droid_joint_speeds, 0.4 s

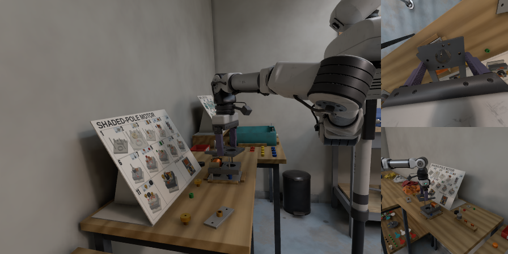R joints -80 111 71 124 62 93 -32, 591 72 121, 0 0 -100, 29 96 0, 94. Torso joints 550. Base. Camera 470 806 304, 32 -94 -13, -95 -31 -7

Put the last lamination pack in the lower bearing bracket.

[0.30, -0.09, 0.02, 0.00, 0.07, 0.05, -0.81, 0.23, 0.000, 0.000, 0.000, 0.000]
